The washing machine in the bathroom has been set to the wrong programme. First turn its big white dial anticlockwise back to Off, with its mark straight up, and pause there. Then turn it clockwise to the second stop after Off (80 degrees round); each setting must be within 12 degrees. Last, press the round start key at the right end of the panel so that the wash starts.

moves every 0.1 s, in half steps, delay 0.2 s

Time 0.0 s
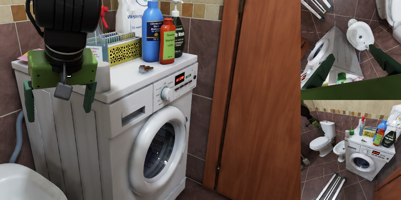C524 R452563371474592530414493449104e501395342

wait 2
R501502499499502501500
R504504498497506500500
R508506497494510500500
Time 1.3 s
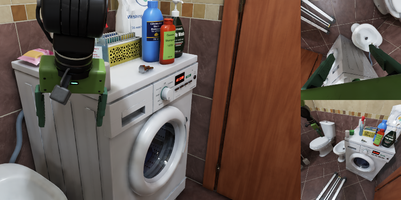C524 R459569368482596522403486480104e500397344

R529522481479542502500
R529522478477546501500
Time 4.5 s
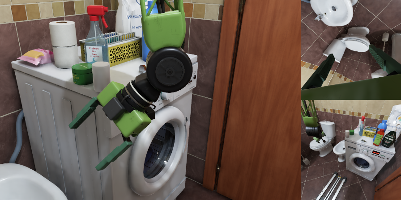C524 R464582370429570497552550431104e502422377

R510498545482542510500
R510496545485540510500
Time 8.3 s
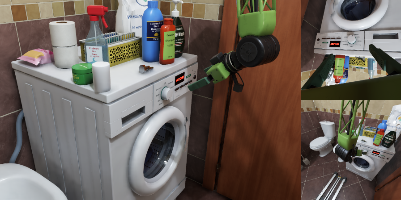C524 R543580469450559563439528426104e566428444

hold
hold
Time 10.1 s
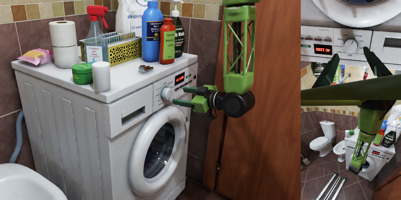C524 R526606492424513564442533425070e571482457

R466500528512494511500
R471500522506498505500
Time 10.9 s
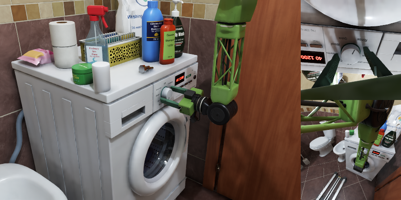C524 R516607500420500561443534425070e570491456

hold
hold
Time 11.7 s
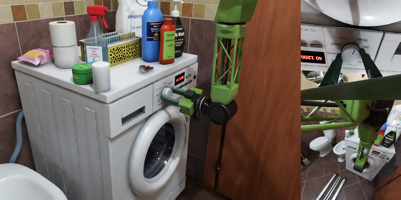C524 R516607500421500561443534425049e570491456

R499502499551500460500
R500502497559500454500
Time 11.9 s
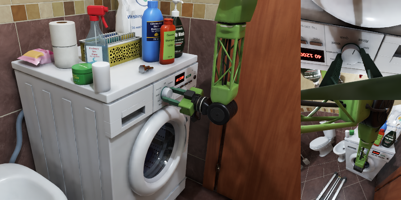C524 R516607500421500561447549431049e570491456

R500502497563500450500
R499502499565500448500
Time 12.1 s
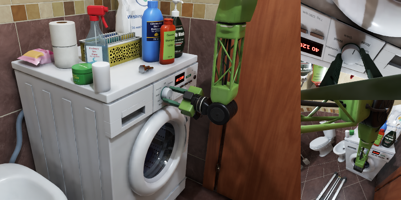C524 R516607500420500561457571444049e570491456

R499502499565500448500
R499502499565500448500
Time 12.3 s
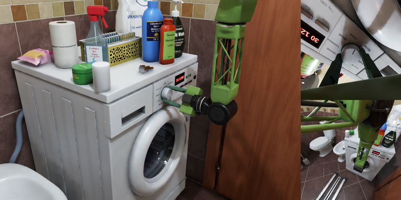C524 R516607500421500561468585459049e570491456

R500502497565500448500
R499502499565500448500
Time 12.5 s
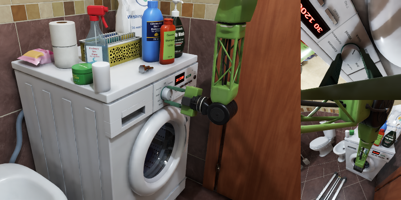C524 R516607500421500561490599487049e570491456

R499502499565500448500
R499502499565500448500
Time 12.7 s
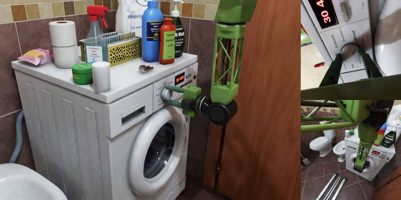C524 R516607500421500561509599512049e569491456

R499502499565500448500
R499502499565500448500
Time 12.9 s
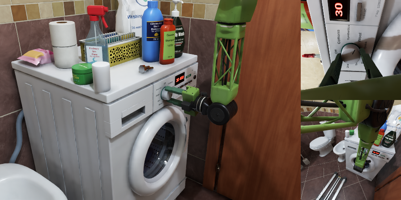C524 R516607500421499561527590535049e569492456

R499502499565500448500
R499502499565500448500
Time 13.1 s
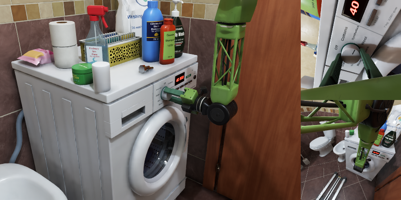C524 R516607500421499561542572556049e570492456

R499502499565500448500
R499502499565500448500
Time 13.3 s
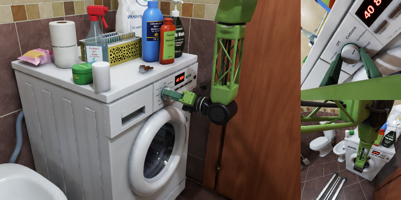C524 R516607500420499561553547570049e570492456

R499502499565500448500
R499502499565500448500
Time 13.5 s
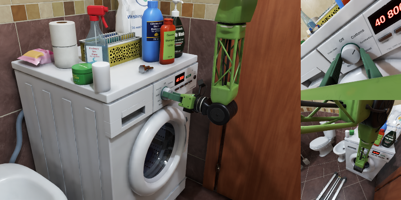C524 R516607500420499560559518579049e570492456

R499502499565500448500
R499502499563502450500
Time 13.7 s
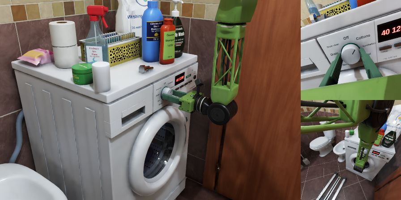C524 R516607500420499560560495580049e570492456

R499502499555502456500
R499502499544502465500
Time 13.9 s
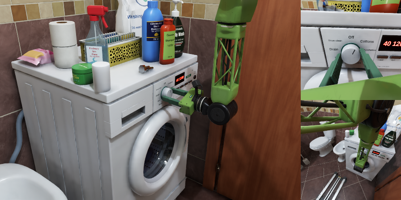C524 R516607500420499560556465575049e570492456

R499502499525502479500
hold
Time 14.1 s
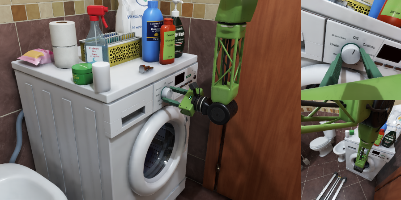C524 R516607500420500560550443566049e570491456

hold
hold
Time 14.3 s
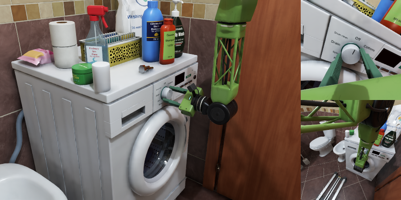C524 R516607500420500560546436561049e570491456

hold
hold
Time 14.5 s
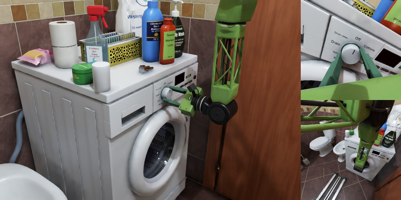C524 R516607500420500560546436561049e570491456

hold
hold
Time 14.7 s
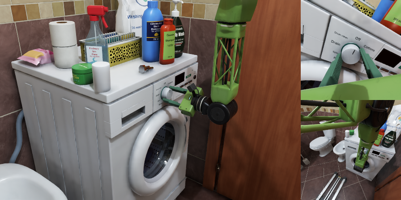C524 R516607500420500560546436561049e570491456

hold
hold
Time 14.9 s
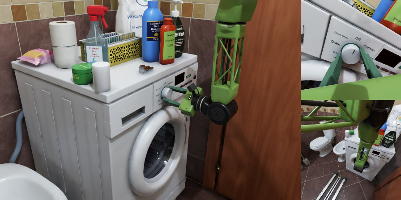C524 R516607500420500560546436561049e570491456

hold
hold
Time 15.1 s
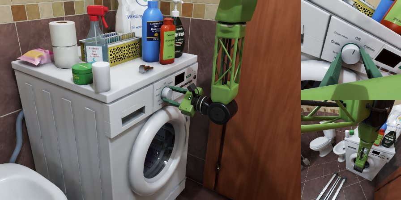C524 R516607500420500560546436561049e570491456

hold
hold
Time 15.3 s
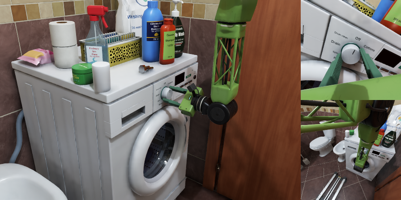C524 R516607500420500560546436561049e570491456

hold
hold
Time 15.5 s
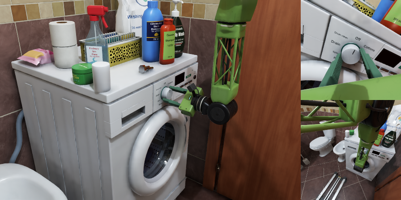C524 R516607500420500560546436561049e570491456

hold
hold
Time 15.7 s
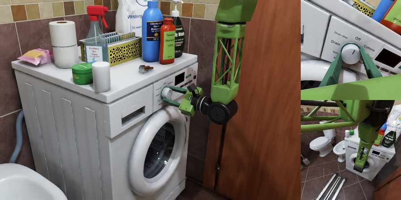C524 R516607500420500560546436561049e570491456

R499502499486500512500
R499502499468500525500
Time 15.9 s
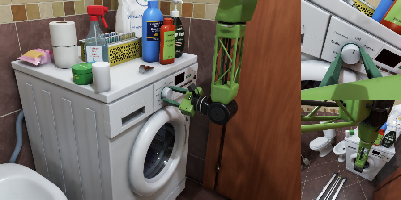C524 R516607500420500560546436561049e570491456

R499502499452500537500
R499502499441500546500
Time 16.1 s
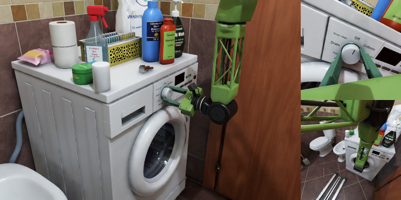C524 R516607500420500560551447568049e570491456

R499502499437500550500
R499502499437500550500
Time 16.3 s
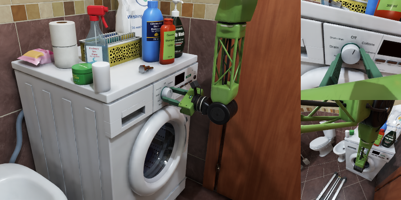C524 R516607500420500560558472577049e570491456

R499502499435500549500
R499502499435500549500
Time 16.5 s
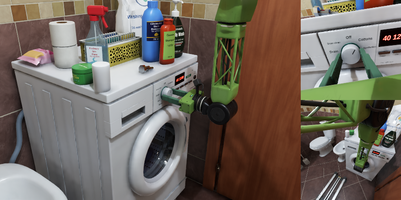C524 R516607500420500560560502580050e570491456

R499502499436500547500
R499502499446500540500
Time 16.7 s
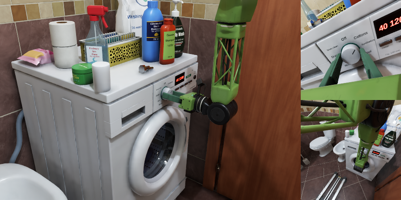C524 R516607500420500560557531576050e570491456

R499502499460500531500
R499502499478500515500
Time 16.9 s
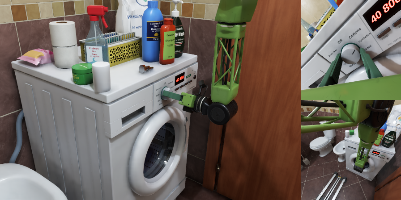C524 R516607500420500560550555567050e570491456

R499502499493500504500
hold
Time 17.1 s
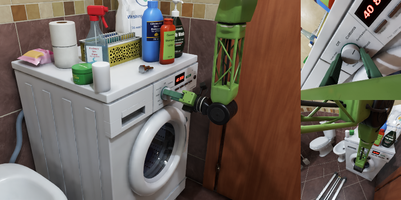C524 R516607500420500560546564562049e570491456

hold
R500500500500500500500
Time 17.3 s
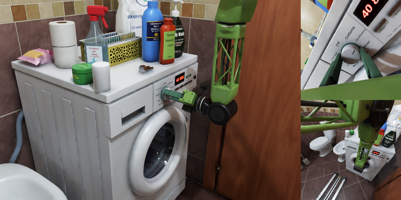C524 R516607500420500561546564561049e570492456

hold
hold
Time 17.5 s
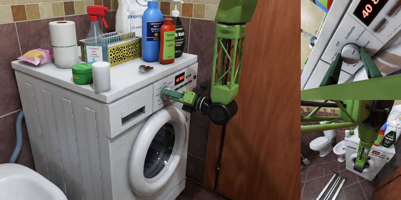C524 R516607500420499561546564561049e570492456

hold
R500500500
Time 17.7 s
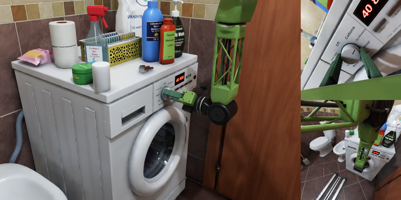C524 R516607500420499561546564561049e570492456

hold
hold
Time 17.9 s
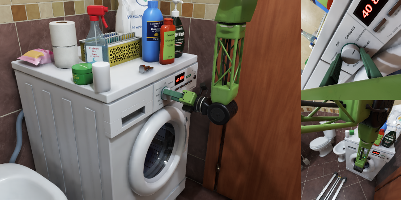C524 R516607500420499561546564561049e570492456

hold
R500500500500500500518
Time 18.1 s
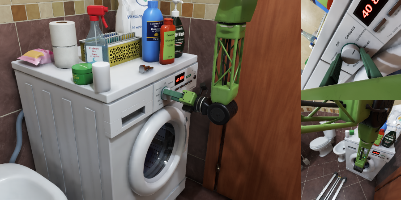C524 R516607500420499561546564561049e570492456

hold
hold
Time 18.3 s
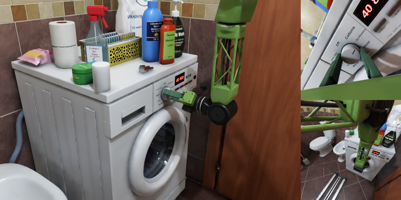C524 R516607500420499561546564561053e570492456

hold
hold
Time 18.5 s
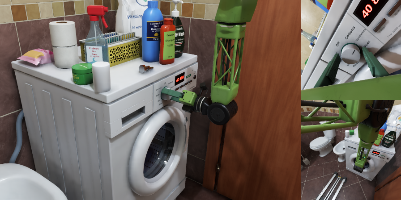C524 R516607500420499561546564561068e570491456

R505500494
R515502487
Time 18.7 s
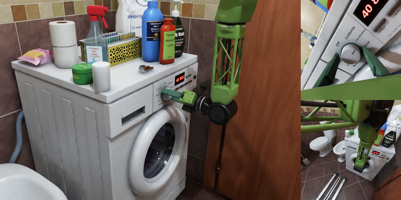C524 R516607500420499561546564561068e570491456

R528502482497500500500
R542502484494500500500
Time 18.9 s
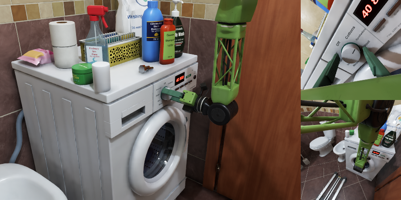C524 R518607499420500561546564561068e570491456

R562502504489502498500
R583504528481506496460
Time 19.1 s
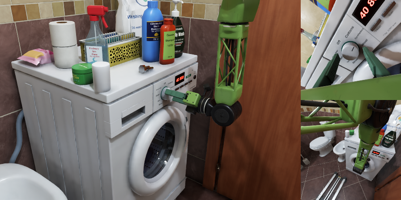C524 R521607497421500561546565560068e571491457

R589502554474510498460
R581504568469510495460
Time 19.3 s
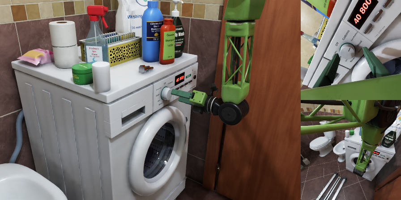C524 R531607500422506562549568554067e580488461

R572506578466512495460
R567504587466514495460
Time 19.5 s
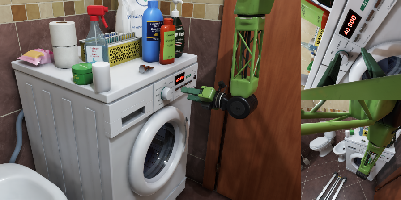C524 R540608507425514564551573544043e588483464

R561506590465516497471
R555504593465516497500
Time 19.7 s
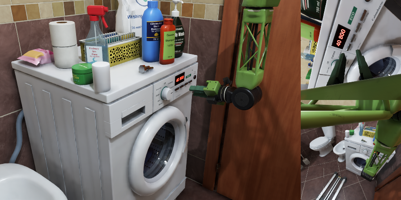C524 R545608514427521565554577535022e592481466

R547506596465518497500
R541508599466520495500
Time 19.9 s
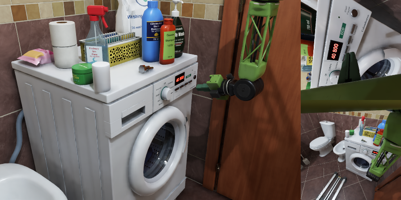C524 R553609527432532566556580518000e601474468

R528508590470518497500
R515506577474516498500
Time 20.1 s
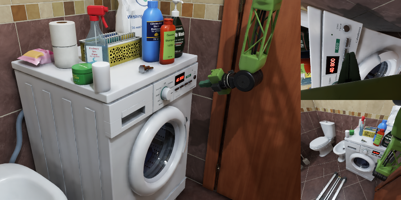C524 R557610538437542566558581504000e604471469

R499508559480514498500
R489506541486510498500
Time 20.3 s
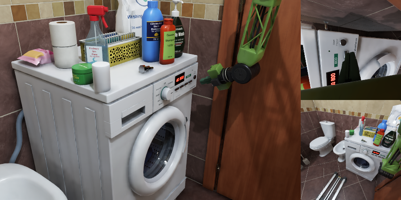C524 R559611546441548565558581493000e606471469

R488506522
R496502507497502500500
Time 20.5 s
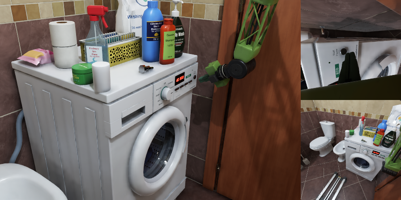C524 R558612551444552564559580486000e604471469

hold
R500498500
